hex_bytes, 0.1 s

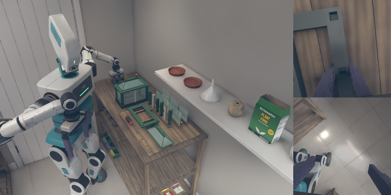R -331 817 798, 0 100 0, -32 0 -95, 128. L -282 1146 1899, 0 100 0, -88 0 -48, 32. Base. Camera 1159, 0 56 83, 100 0 0

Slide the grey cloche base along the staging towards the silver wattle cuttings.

8008008008008008000007FD7FA80B7F58097F5A00800800800
